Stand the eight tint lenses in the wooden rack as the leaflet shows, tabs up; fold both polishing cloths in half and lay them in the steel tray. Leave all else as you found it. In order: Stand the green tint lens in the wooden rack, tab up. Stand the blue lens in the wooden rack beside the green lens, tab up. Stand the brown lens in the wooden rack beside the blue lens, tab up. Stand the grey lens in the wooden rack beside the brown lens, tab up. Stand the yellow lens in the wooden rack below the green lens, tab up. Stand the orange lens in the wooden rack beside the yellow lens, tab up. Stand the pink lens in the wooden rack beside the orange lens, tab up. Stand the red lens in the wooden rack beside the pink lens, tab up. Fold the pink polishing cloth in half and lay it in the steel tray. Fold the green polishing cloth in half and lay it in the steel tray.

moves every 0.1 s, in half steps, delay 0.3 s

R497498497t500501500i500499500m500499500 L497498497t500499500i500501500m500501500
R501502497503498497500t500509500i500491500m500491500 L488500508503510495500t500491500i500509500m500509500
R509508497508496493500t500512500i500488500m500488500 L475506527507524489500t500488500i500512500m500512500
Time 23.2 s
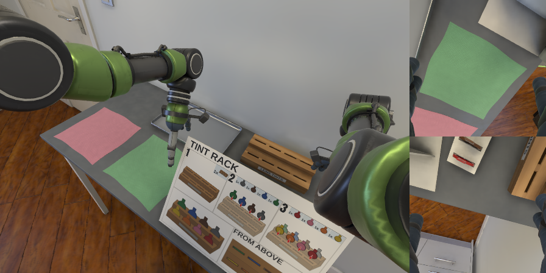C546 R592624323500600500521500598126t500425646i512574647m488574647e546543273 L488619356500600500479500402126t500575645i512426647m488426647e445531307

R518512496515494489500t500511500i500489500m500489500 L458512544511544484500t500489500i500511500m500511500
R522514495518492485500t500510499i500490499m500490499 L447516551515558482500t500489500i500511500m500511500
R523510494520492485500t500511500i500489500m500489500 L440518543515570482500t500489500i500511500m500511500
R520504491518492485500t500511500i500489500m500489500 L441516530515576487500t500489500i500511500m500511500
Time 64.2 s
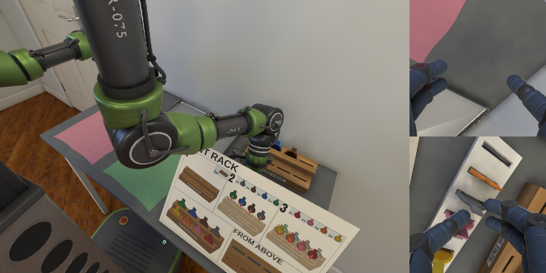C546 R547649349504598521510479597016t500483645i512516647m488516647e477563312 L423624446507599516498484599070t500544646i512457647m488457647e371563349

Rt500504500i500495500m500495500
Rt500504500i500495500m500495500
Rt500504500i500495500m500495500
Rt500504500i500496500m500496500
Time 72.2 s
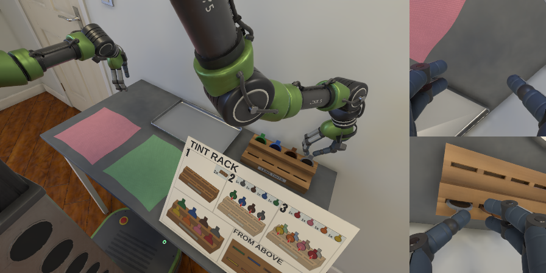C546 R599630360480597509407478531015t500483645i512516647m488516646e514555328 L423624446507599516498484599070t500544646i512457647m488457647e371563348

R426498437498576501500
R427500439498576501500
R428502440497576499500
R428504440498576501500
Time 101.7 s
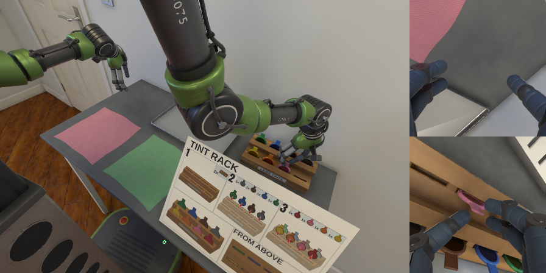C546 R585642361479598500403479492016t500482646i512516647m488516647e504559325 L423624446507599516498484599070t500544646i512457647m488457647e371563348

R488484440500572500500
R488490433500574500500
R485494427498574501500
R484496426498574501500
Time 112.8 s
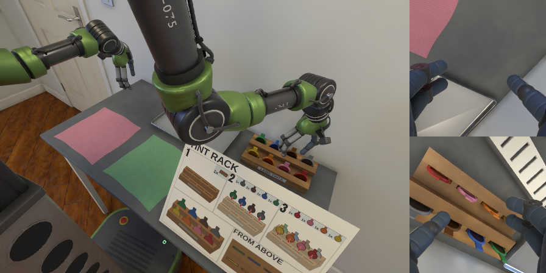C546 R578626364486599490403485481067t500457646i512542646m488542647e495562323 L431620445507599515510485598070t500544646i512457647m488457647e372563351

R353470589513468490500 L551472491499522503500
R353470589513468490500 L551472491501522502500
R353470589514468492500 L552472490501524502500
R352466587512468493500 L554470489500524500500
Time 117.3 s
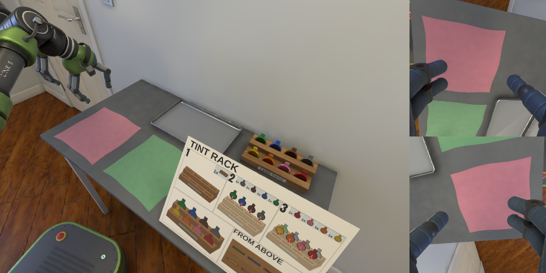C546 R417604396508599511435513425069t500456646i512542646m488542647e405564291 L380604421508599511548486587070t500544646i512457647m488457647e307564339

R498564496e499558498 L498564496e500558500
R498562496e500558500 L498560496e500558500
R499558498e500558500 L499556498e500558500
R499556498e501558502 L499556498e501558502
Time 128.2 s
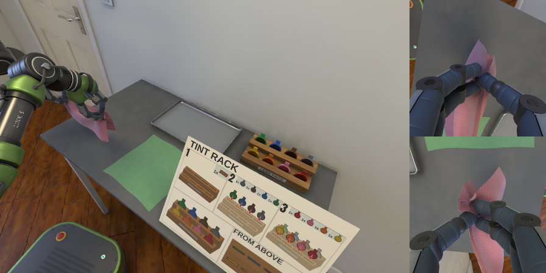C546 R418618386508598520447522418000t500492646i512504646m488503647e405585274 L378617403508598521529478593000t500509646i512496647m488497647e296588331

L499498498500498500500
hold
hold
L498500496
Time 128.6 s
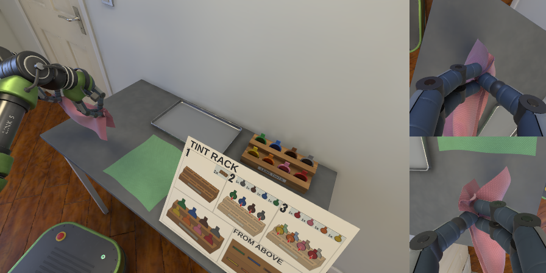C546 R419614384509597524451525416000t500492646i512504646m488503647e405585272 L378614399509597524523474594000t500509646i512496647m488497647e295588331

hold
hold
hold
hold
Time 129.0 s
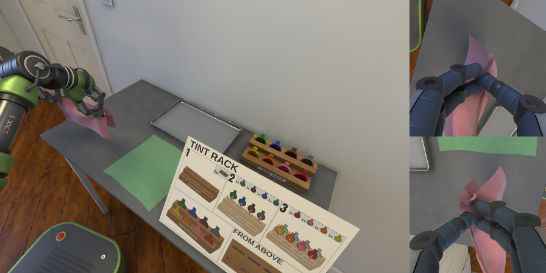C546 R419614384509597524451525416000t500492646i512504646m488503647e405585272 L378614399509597524523474594000t500509646i512496647m488497647e295588331

B502497498
B508489491
B517478482
B525468473
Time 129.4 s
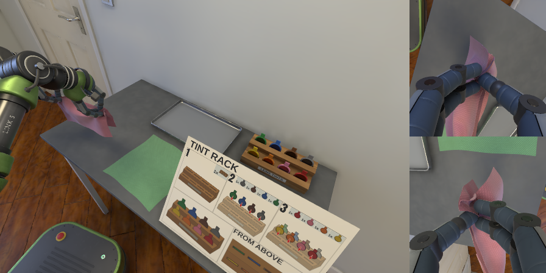C546 R419614384509597524451525416000t500492646i512504646m488503647e405585272 L378614399509597524523474594000t500509646i512496647m488497647e296588331

B530460466
B534454461
B536451459
B535452460
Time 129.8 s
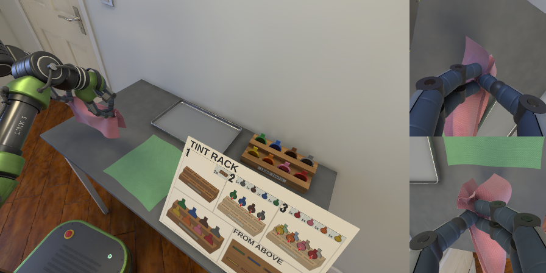C546 R436614383511597523446526420000t500492646i512504646m488503647e418585272 L396614400511597524529474592000t500509646i512496647m488497647e314588339

B532456463
B527463469
B520472476
B513483485
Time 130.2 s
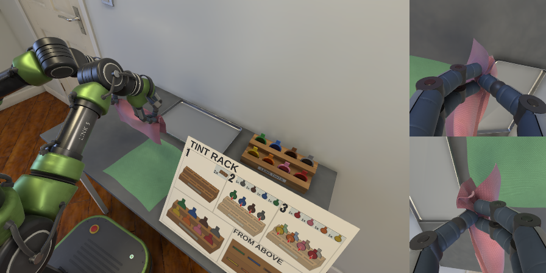C546 R473615378513597522437525427000t500492646i512504646m488503647e440585270 L435614400513597522540475588000t500509646i512496647m488497647e344588349

hold
hold
hold
hold
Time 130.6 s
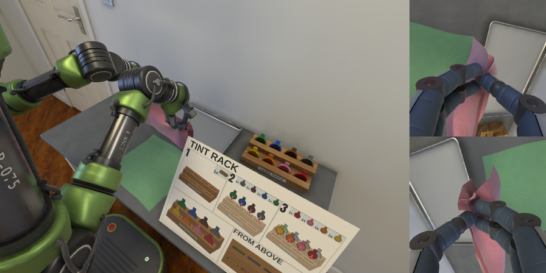C546 R491615373514597521432525431000t500492646i512504646m488503647e449585268 L455614398514597521545474585000t500509646i512496647m488497647e356588352

hold
hold
hold
hold
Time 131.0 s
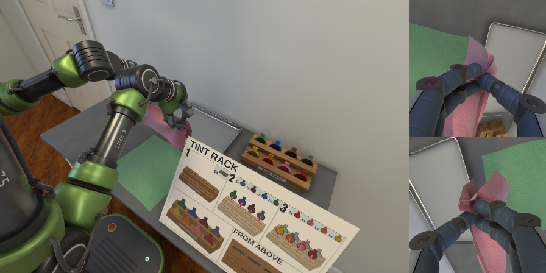C546 R488614373515597521432525431000t500492646i512504646m488503647e448585268 L452614398515597521545474585000t500509646i512496647m488497647e356588352

hold
hold
hold
hold
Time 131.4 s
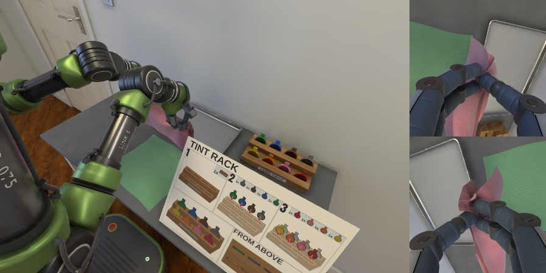C546 R490614373514597521432525431000t500492646i512504646m488503647e449585268 L454614398514597521545474585000t500509646i512496647m488497647e356588352

hold
hold
hold
hold
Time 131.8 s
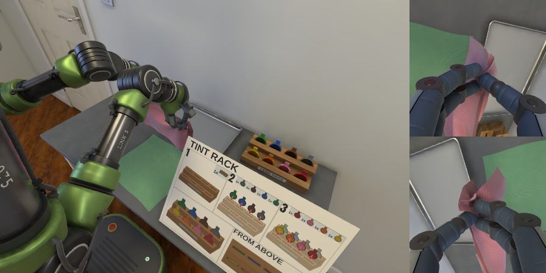C546 R489614373514597521432525431000t500492646i512504646m488503647e449585268 L453614398514597521545474585000t500509646i512496647m488497647e356588352

R494522500497500503500 L497522500495500504500
R493548501491500505500 L496550501490500506500
R493582504485500510500 L494584505485502510500
R495606510482502513500 L495606510482502510500
R503614519484502512500 L503614519484502512500
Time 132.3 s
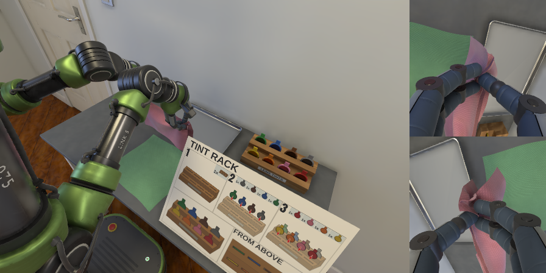C546 R489616373514597520432524431000t500492646i512504646m488503647e449585269 L453616398513597520545476586000t500509646i512496647m488497647e357588352

R515610529487502509500 L512612529487500509500
R528596545490500506500 L528596545490500506500
R541582560491500505500 L538582559493500504500
R550566573494500505500 L550566573493500504500
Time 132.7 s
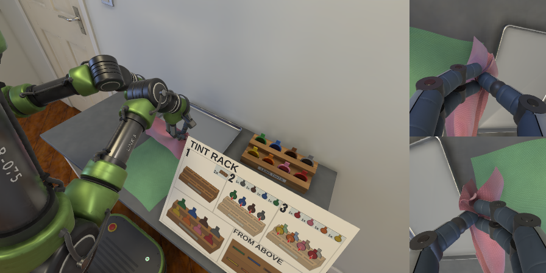C546 R489632375508599511430513429000t500492646i512504646m488503647e450586275 L453632400508599511547487587000t500509646i512496647m488497647e360588352

R557554581495500504500 L555554582
R558540585497500503500 L558540585495500504500
R559530586497500503500 L558530588497500503500
R560522588497500503500 L560522588497500503500
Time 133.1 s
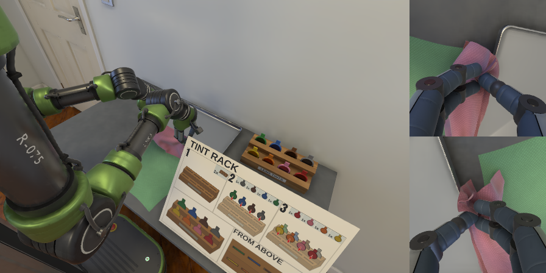C546 R495646385504600506430507429000t500492646i512504646m488503647e454588289 L460646409504600506548493588000t500509646i512496647m488497647e371587357

R560518588497500503500 L558518588
R555522582496500501500 L555522582496500501500
R550528573496500501500 L550528573494500502500
R544532563494500502500 L542534564
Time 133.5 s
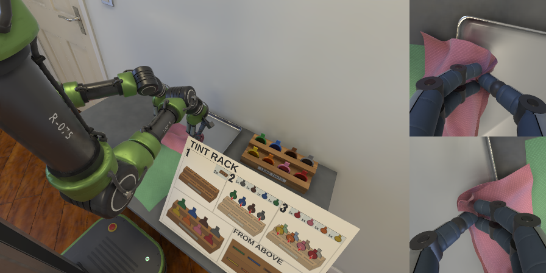C546 R505651399502600504430504429000t500492646i512504646m488503647e461586307 L469651424502600504548496588000t500509646i512496647m488497647e386584366

R537534552 L536534554495500504500
R531526545497500503500 L528526545
R524516534 L523516536
R515506524 L514506522
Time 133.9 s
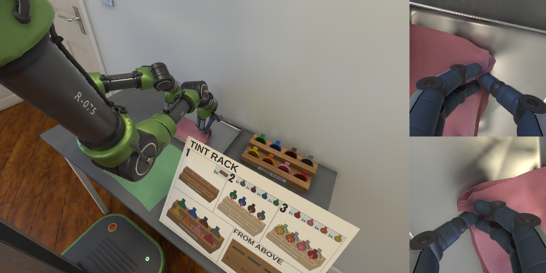C546 R513656411501600501430501429000t500492646i512504646m488503647e468582322 L478656436501600501548499588000t500509646i512496647m488497647e399578376

hold
hold
hold
hold
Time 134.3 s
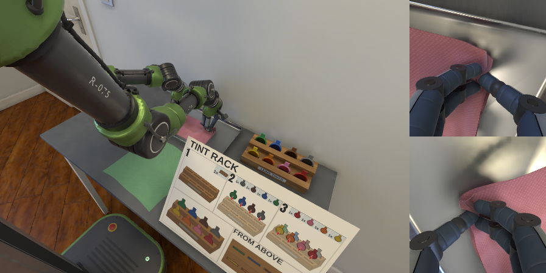C546 R517659417500600499430499429000t500492646i512504646m488503647e471578329 L481659441499600499548501588000t500509646i512496647m488497647e405574381

hold
Rt500508496i500494498m500494497
Rt500501498i500501499m500502499
Rt500494500i500509500m500510500
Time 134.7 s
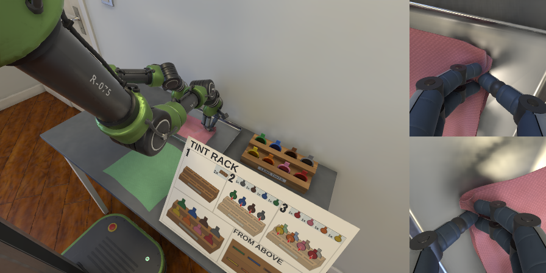C546 R517659417500600500430500429000t500492646i512504646m488503647e471578329 L481659442500600500548500588000t500509646i512496647m488497647e405573381

Rt500491500i500512500m500513500
Rt500490501i500512501m500514501
Rt500495500i500507500m500508500
Ri500503500m500503500
hold
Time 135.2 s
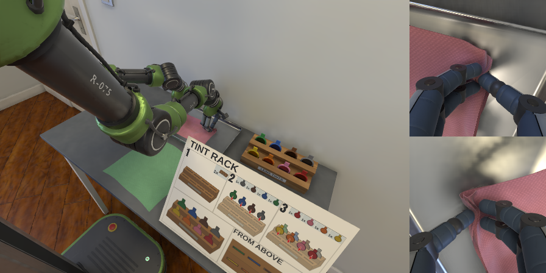C546 R517659417500600500430500429012t500484645i512514646m488513647e471578329 L481659442500600500548500588000t500509646i512496647m488497647e405574381

R497486497
R497464497
R479444481505500503500t500491500i500509500m500509500 L497492481496500501500t500494497i500504498m500503498
R448434455511498506500t500483500i500517500m500517500 L492478454493500504500t500510500i500487501m500486501
R416432425518500508500t500475500i500524500m500525500 L479462421492500507500t500528501i500468501m500468501
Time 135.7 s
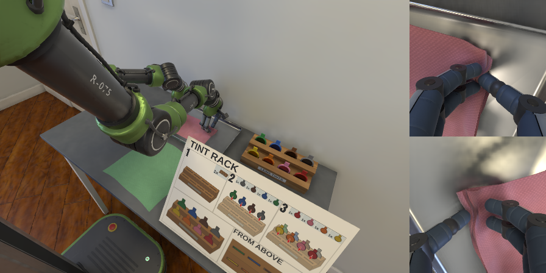C546 R517658417500600500430500429016t500483645i512517646m488517647e471579328 L481659442500600500548500588000t500509646i512496647m488497647e405574381

R394434399521500503500t500480500i500520500m500520500 L456448388495500504500t500533500i500462500m500463500
R382438382521502497500 L430436370502500499500t500527499m500471499
R376442375519502491500 L409430367503500495500
R377442371516498488500 L397426375505500490500m500493499
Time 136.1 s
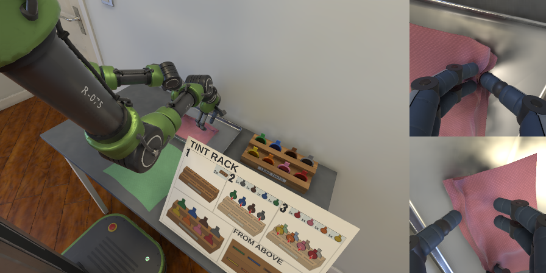C546 R509649410497600506430502429052t500464646i512534647m488534647e463585311 L480656434498600496548504588027t500524647i512480648m488480648e399578375

R380442371511496488500 L396428383506502489500t500502500
R389442366506492489500 L399432386506504489500
R398442361502492490500 L406436383506508489500
R419448361496494493500 L414440376509508492500
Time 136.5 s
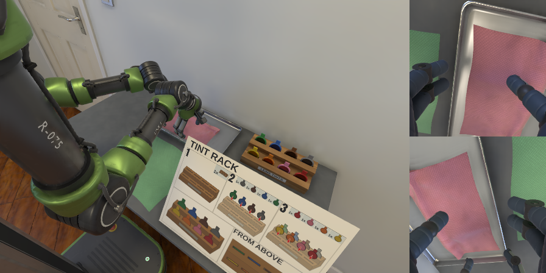C546 R490639391502599517430513429069t500456645i512542646m488542647e452587283 L466645413501600499548500588069t500544645i512458647m488458647e376587360

R444460366489500494500 L423442368513508494500
R470472389486506496500 L436448378513508497500
R489486417487510498500 L452458402513506497500
R499494450 L469472434
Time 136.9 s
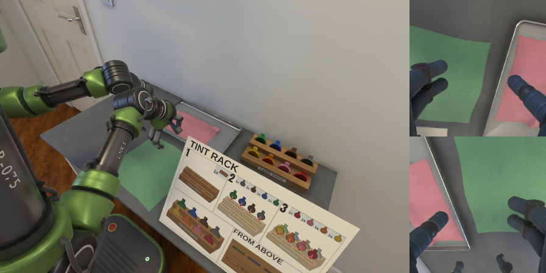C546 R475630369507598518434518427069t500456645i512543646m488542647e452582258 L452635395507600504551493586070t500544645i512457647m488457646e355587351

R502498475494506500500 L483486465
L493494485
L498498494500500500500
hold
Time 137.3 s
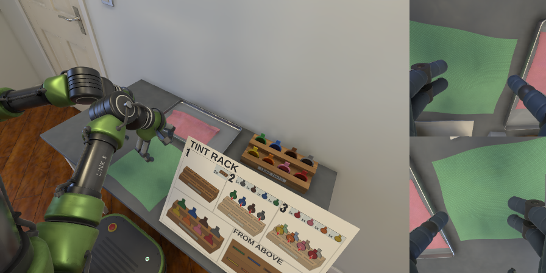C546 R473628356509599512431515429069t500456645i512543646m488542647e453579251 L444628379509599510553486584070t500544645i512457647m488457646e345586352

hold
R514504519 L511504519
R531508542500498500500 L524508543500498500500
R554516575502496499500 L541514575503496500500
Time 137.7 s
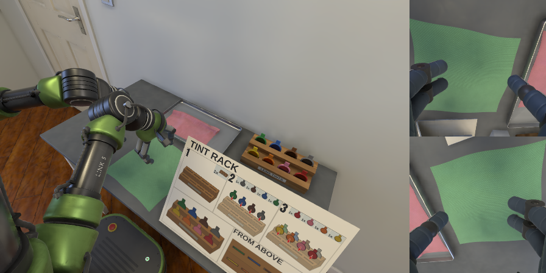C546 R473628355509599511430514430069t500456645i512543646m488542647e454579251 L444628378509599510553486584070t500544645i512457647m488457646e344586353

R571520597 L554520599
R584522612502496496500 L563524615504496499500
R591522620502496496500 L566524622504494499500
R592522621502494496500 L569524625504494499500
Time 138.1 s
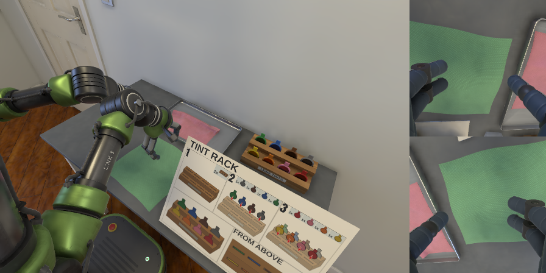C546 R479630365509599511431514429069t500456645i512543646m488542647e450583261 L449630388508599511552486584070t500544645i512457647m488457646e351587352

R594522620 L569522625504494499500
R592522619503494497500 L568524627
R590528616 L565528621504496499500
R575548599502496496500 L555548603504496499500
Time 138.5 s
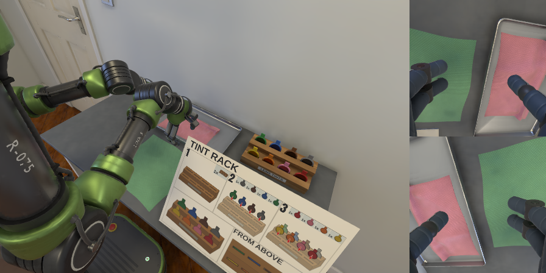C546 R494634384510599512434515427069t500456645i512543646m488542647e452587283 L461634408508599513550485586070t500544645i512457647m488457646e367588355

R557572575 L541572578
R532588543503498497500 L524588546
R514594519 L509594519
R500584503 L501584502
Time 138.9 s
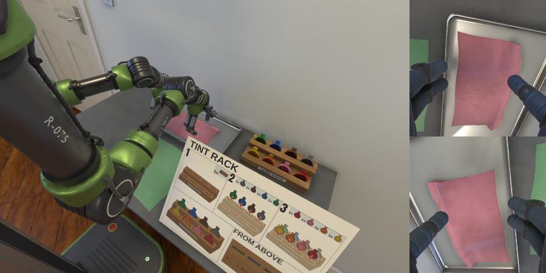C546 R507641402511599512436516425069t500456645i512543646m488542647e458587301 L470642426508599514548484586070t500544645i512457647m488457646e381586362

R497568497 L496570495
R496544495 L497544497
hold
hold
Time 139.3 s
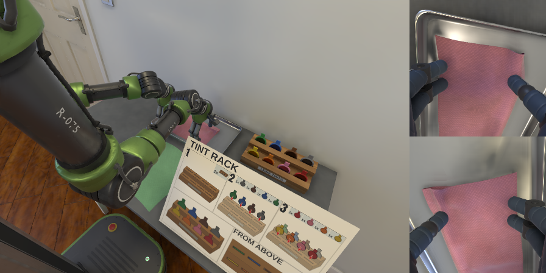C546 R509655404511598513436517425069t500456645i512543646m488542647e460587305 L472656428508599515547483586070t500544645i512457647m488457646e384585365

hold
hold
hold
hold
